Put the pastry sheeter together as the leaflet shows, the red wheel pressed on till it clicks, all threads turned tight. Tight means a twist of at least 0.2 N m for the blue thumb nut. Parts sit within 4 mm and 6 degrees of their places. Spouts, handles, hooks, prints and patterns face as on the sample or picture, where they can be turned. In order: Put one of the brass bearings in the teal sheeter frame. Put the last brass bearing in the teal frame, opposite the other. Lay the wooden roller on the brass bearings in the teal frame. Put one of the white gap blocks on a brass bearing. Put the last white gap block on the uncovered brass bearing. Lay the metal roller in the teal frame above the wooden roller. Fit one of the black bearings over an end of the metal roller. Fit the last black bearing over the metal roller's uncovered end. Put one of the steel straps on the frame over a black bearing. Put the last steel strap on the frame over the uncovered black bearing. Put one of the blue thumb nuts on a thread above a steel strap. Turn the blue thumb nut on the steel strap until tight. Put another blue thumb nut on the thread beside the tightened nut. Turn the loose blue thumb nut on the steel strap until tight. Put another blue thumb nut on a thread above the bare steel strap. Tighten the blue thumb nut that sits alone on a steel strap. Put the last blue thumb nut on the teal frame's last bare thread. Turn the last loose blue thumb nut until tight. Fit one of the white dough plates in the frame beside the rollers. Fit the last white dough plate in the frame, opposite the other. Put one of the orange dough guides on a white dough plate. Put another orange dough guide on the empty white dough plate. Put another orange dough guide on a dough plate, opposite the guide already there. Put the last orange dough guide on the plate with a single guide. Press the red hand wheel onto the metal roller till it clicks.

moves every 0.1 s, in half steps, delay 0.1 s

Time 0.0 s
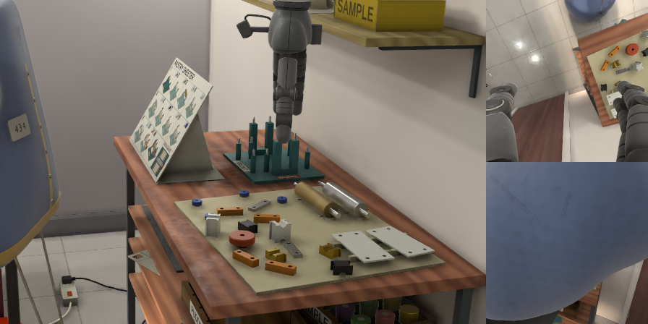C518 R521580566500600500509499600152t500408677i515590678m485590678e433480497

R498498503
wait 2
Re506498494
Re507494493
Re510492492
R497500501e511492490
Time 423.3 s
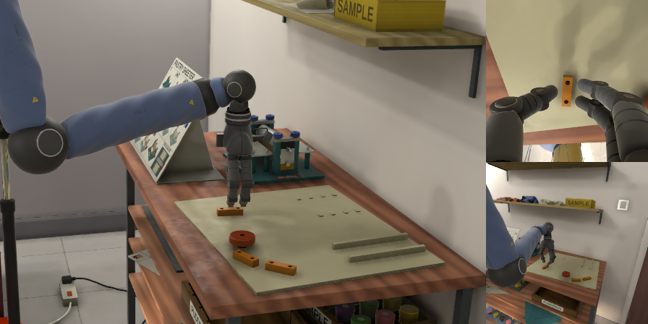C518 R502663693500600500518500402029t500474677i515525678m485525678e401616630

R496506500
R492516497
R490520499
R492522499
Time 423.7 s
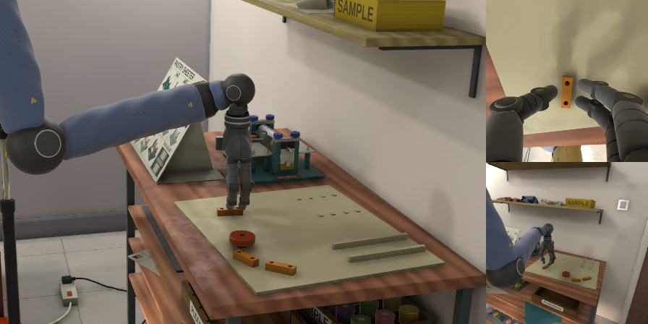C518 R502665693500600500518500402029t500474677i515525678m485525678e399616631

R496520500
R498516500
R498508500
hold
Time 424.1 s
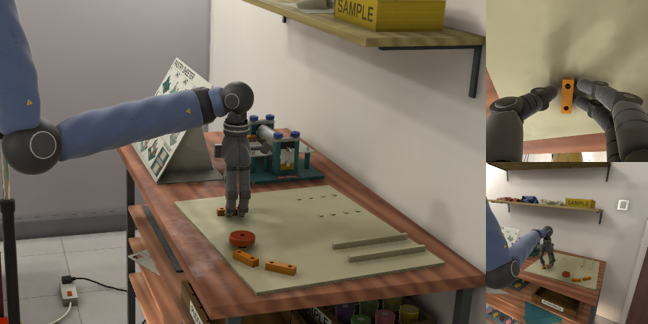C518 R501670693500600500518500402029t500474677i515525678m485525678e396618634

hold
Rt500505500i500496500m500496500
Rt500506500i500495500m500495500
Ri500495500m500495500
Rt500507499i500495500m500495500
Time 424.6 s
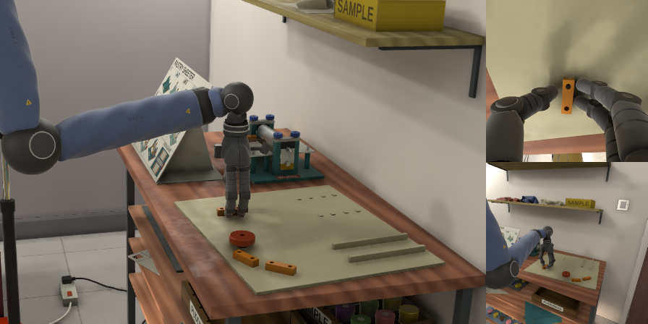C518 R501670693500600500518500402024t500476677i515522678m485522678e396618635

Rt500507499i500495500m500495500
Rt500507499i500495500m500495500
Rt500501500i500499500m500499500
Rt500505498i500497499m500497499
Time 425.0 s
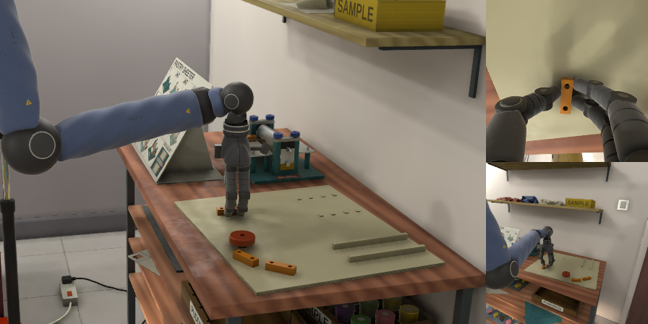C518 R501670693500600500518500402015t500480677i515518679m485517679e396618635

Rt500509496i500494497m500494497
Rt500512495i500492497m500492497
Rm500492497
Rt500511496i500492497
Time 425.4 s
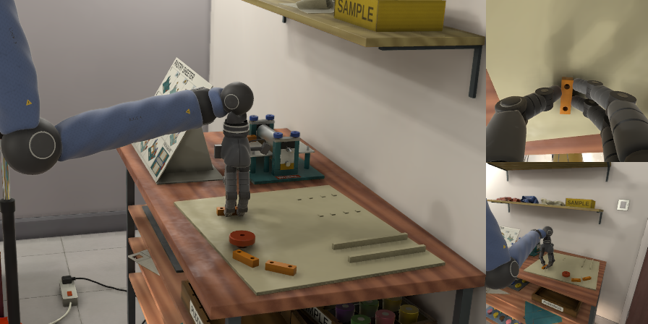C518 R501670693500600500518500402014t500481676i515517678m485517678e396618635

hold
hold
R498486498
R500476500
R509470513
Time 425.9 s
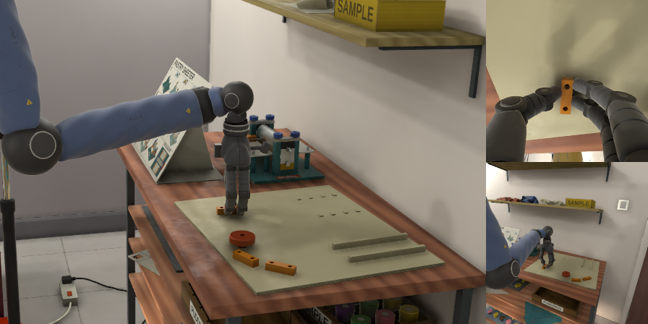C518 R501669693500600500518500402013t500481676i515517678m485517678e396618634

R521472526500498498500
R539470545
R552468560502496498500
R563470571502496498500
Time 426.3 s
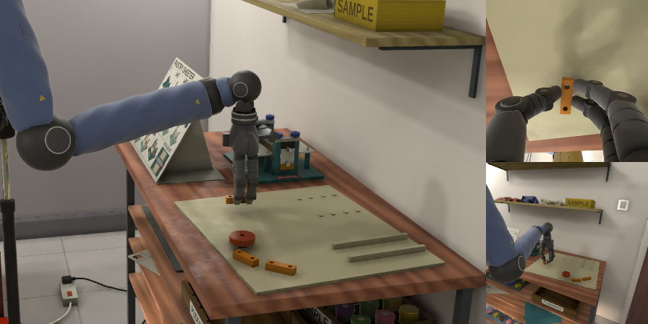C518 R508663700501600500519500402013t500481676i515517678m485517678e403616636

R566472578500496496500
R570478580500496498500
R568484580500496500500
R569482582500496500500
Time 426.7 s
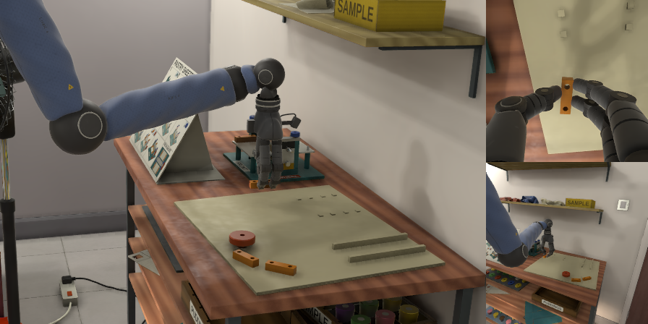C518 R523659717501600500522500403013t500481676i515517678m485517678e416612651

R569480582500496500500
R570476580502496498500
R568474580502496498500
R567474582500496496500
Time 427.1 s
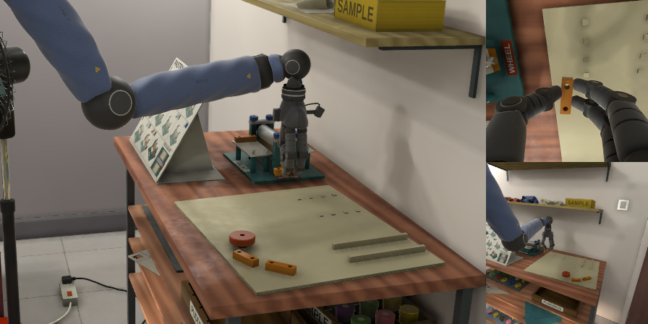C518 R538656734500600500525500403013t500481676i515517678m485517678e429603672

R567474584500494496500
R561476585502494496500
R554476591503496494500
R544482595503496492500
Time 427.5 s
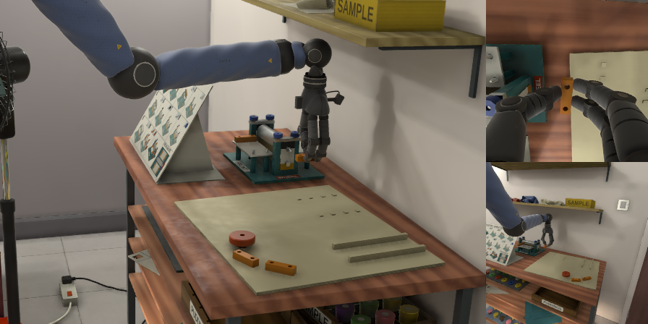C518 R553652752500600500529500404013t500481676i515517678m485517678e440590693

R533486600503494490500
R513486598503494492500
R492486588500496496500
R474492568500496500500
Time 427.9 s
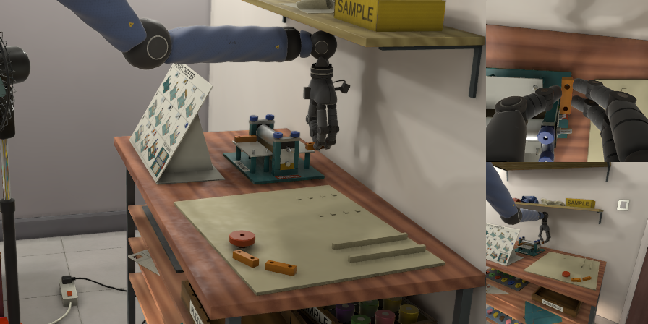C518 R559649773504600501533500405013t500481676i515517678m485517678e444576712

R462498550500498504500
R460500530497500506500
R466500518498500504500
R479500508
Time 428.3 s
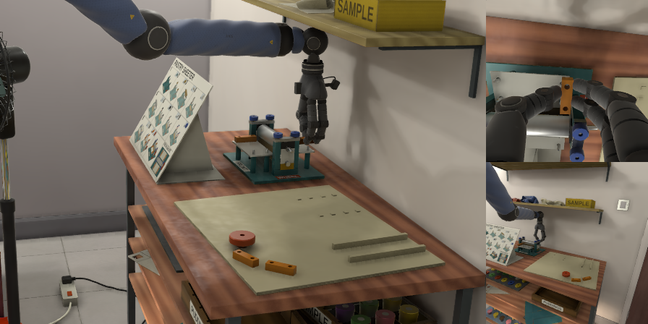C518 R552649783501600500534499406013t500481676i515517678m485517678e444572719

R490498501
hold
hold
R494500497498500502500
R492504499496500502500
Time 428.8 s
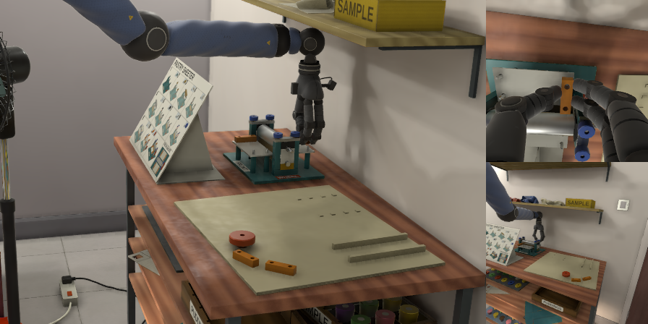C518 R550650784500600499534499406013t500481676i515517678m485517678e442573720

R492506499496500502500
R494506497
R496506498
R498508498
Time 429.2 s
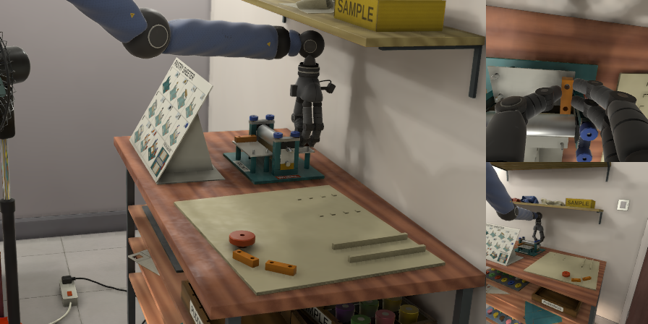C518 R550652784499600497534498406013t500481676i515517678m485517678e443572721

R498508498
R496508498
hold
hold
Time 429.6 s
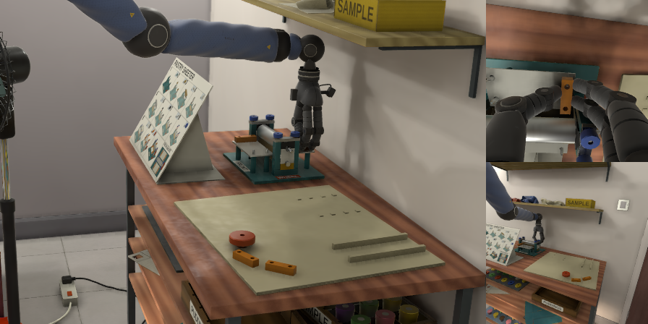C518 R550655784499600497534498406013t500481676i515517678m485517678e443571722

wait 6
Rt500505498i500496498m500496498
Rt500501500i500499500m500499500
Rt500498500i500501500m500501500
Rt500497500i500503500m500503500
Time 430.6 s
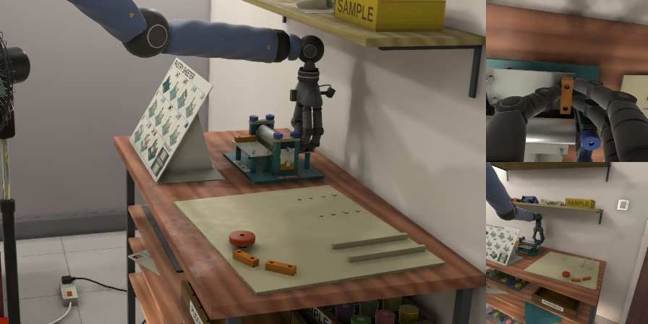C518 R550655784499600497534498406015t500480677i515518678m485518678e443571722

Rt500496500i500504500m500504500
Rt500495500i500505500m500505500
Rt500495500
Rt500496500
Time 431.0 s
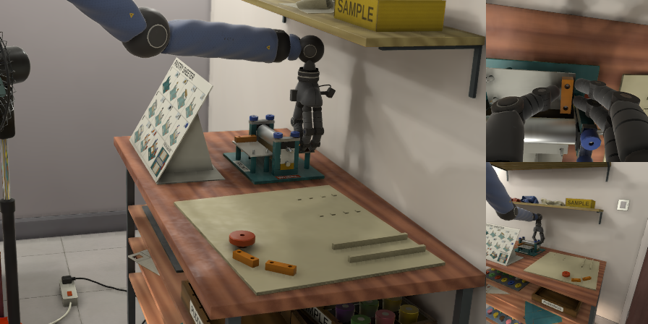C518 R550655784499600497534498406024t500476676i515522678m485522678e443571722

Rt500497500
hold
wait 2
R496480498t500500501
R496464496t500499501i500502500m500502500
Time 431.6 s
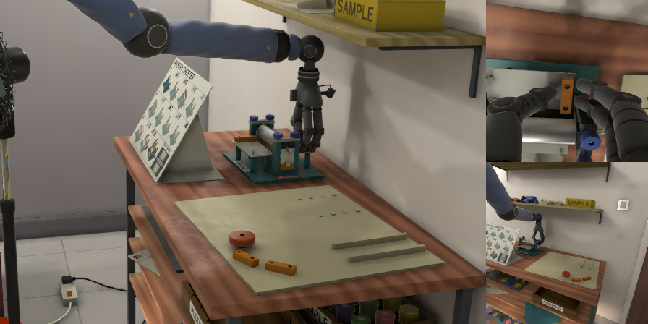C518 R550655784499600497534498406028t500473676i515524678m485523678e443571722

R499458494500498500500t500501500
R503464488500496500500i500501500
R513472471500490498500
R524480450500482496500
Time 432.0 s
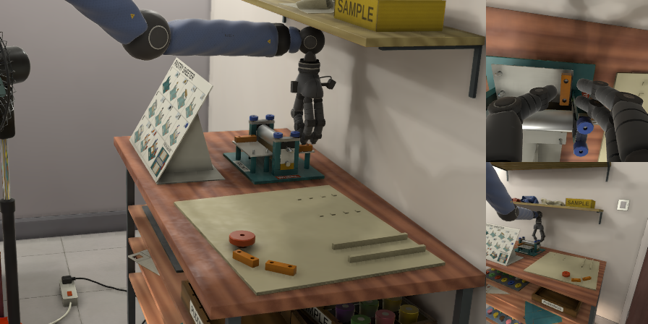C518 R550648783500600497535498407030t500473677i515525678m485525678e444572719

R534486431502472496500
R537492420502466496500
R528502413500464500500
R514510413500462502500
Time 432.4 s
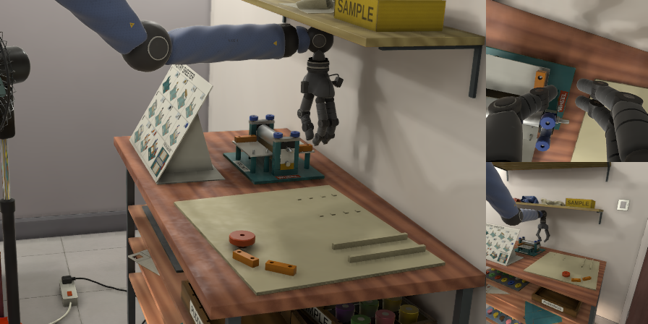C518 R557646770503600499552497415030t500473677i515525678m485525678e445578708

R498512409500462502500
R488512404500462502500
R479510397498462502500
R474510392498462502500
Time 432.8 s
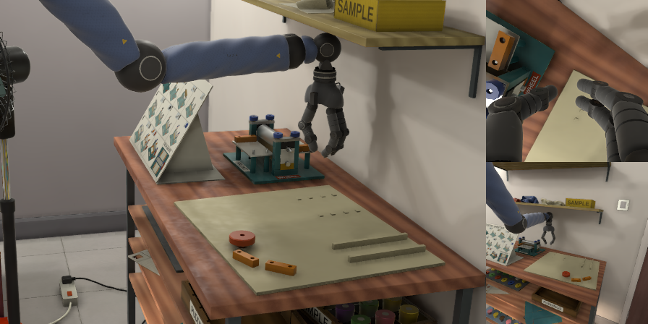C518 R558649751502600499574498433030t500473677i515525678m485525678e442588694

R467510394500464502500
R465508394500464502500
R463508395500466502500
R461506395498466502500
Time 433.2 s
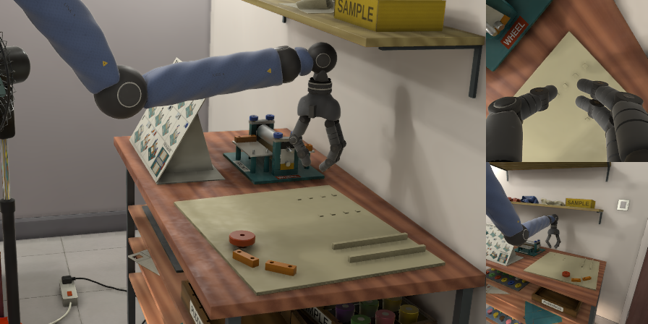C518 R552652728501600499590499456030t500473677i515525678m485525678e433600677

R457506395498466502500
R459506395500466500500
R457506397500466500500
R455506398498466502500
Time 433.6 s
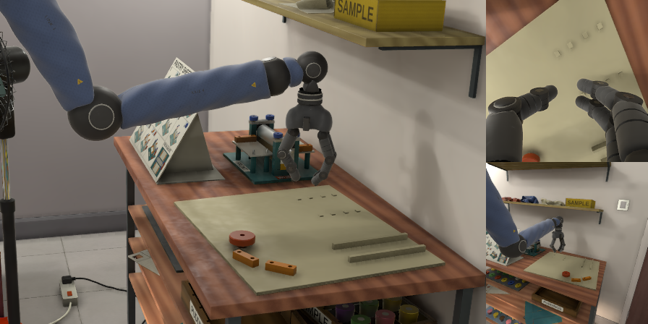C518 R544654705502600500598498481030t500473677i515525678m485525678e421609664

R455504398498468502500
R453504398500468502500
R453504398500468500500
R453504400498468500500
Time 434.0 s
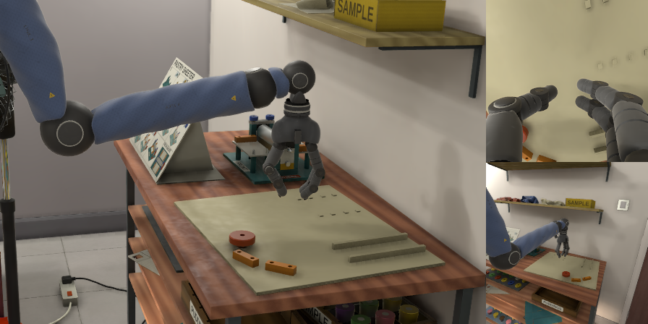C518 R535655683501600500600499506030t500473677i515525678m485525678e408615656

R451504400498468502500
R451502400498466502500
R451502398498466500500
R451502400498468500500
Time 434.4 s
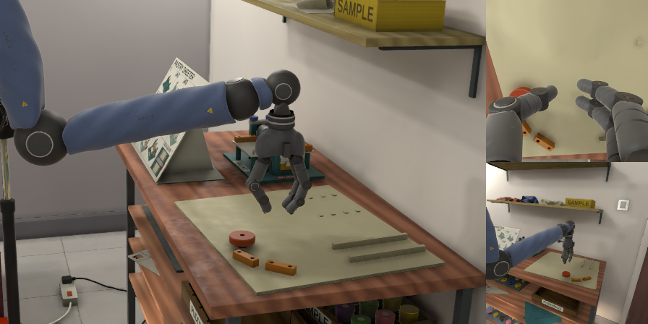C518 R525657661501600501595499530030t500473677i515525678m485525678e396619652

R451504400498468502500
R452506404498466502500
R456510411498468502500
R460516423498470502500
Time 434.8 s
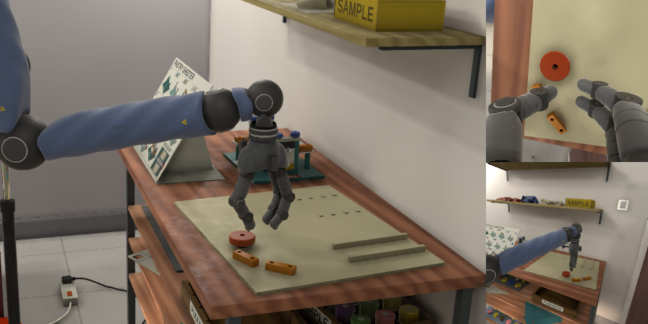C518 R514658639501600501585499553030t500473677i515525678m485525678e386621651

R470518444498476502500
R480516466500484502500
R488510483
R495502493498498500500
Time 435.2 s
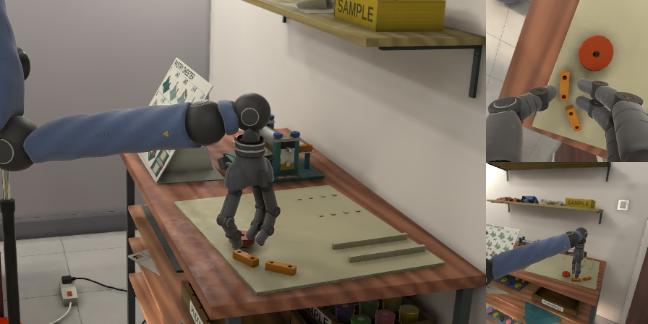C518 R508662627500600501574499567030t500473677i515525678m485525678e382622652

hold
hold
hold
hold
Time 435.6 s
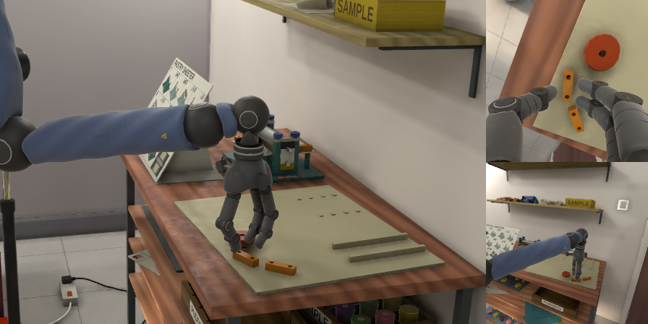C518 R507663626500600500573500568030t500473677i515525678m485525678e381622651

R498496502
R500498504
hold
hold
hold
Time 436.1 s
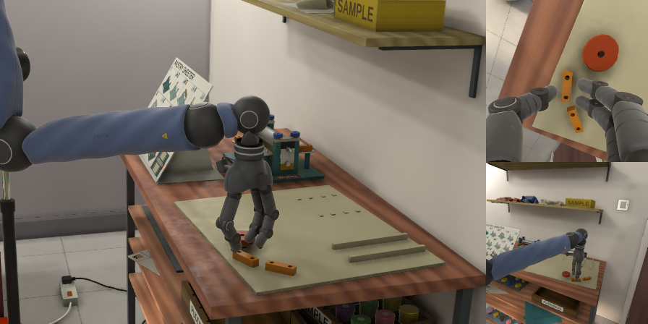C518 R508663626500600500573500568030t500473677i515525678m485525678e382622651

R498506498
R498516496
R498520496
R498520498
R498520500
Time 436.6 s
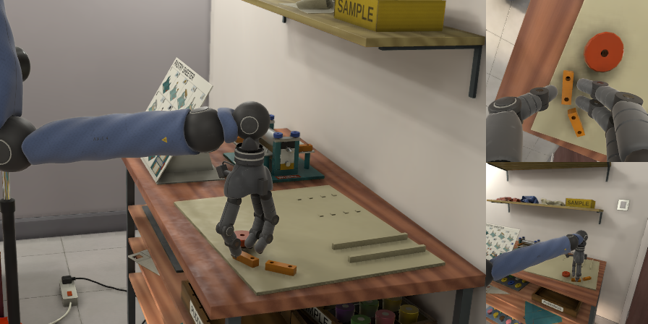C518 R508666626500600500573500568030t500473677i515525678m485525678e381622651

R498518500
R498508500
hold
hold
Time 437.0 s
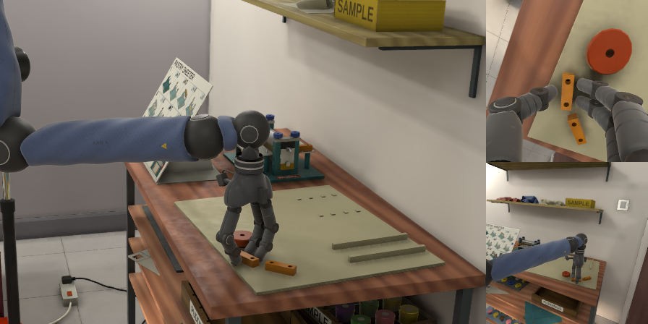C518 R508670626500600500573500568029t500473677i515525678m485525678e381622650

Rt500504500i500496500m500495500
Rt500505500i500495500
Rt500505500i500495500m500494500
Rt500505500i500495500m500494500
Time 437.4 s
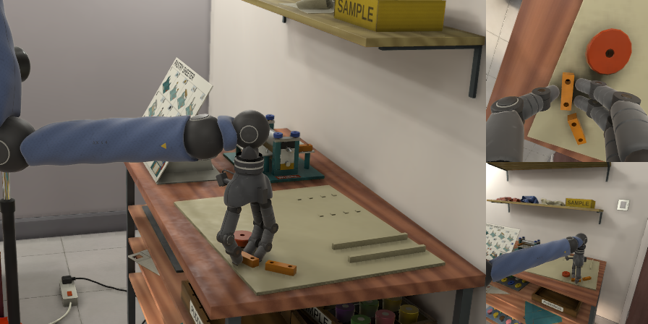C518 R508670626500600500573500568022t500477677i515521678m485522678e380622650

Rt500505500i500495500m500494500
Rt500505500i500495500m500494500
Rt500501500i500499500m500498500
Rt500504498i500497498m500496498
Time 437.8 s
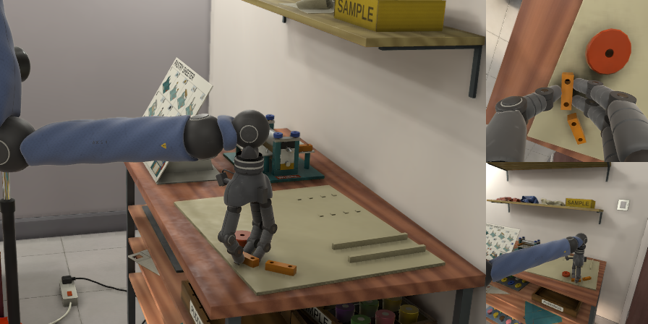C518 R508670626500600500573500568015t500481677i515518679m485519679e380622650

Rt500508496i500494497m500493496
Rt500511495i500491496m500491496
Ri500492497
hold
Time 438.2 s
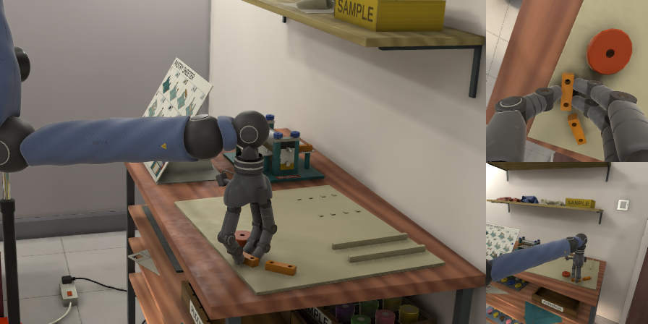C518 R508670626500600500573500568013t500482676i515517678m485517678e380622650

hold
R498480500
R498462502
R500448516500494500500
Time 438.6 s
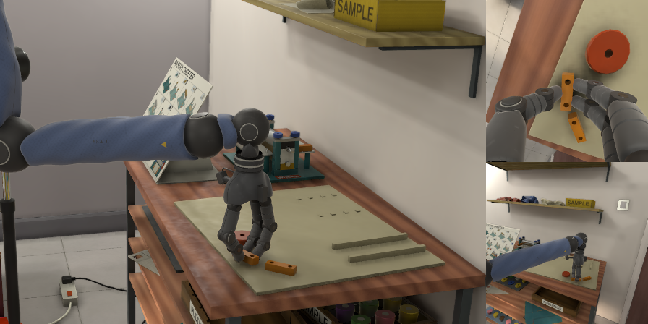C518 R508668626500600500573500568013t500482676i515517678m485517678e381622650

R500442536500488500500
R503452565500482498500
R504470589500478498500
R504488605500476500500
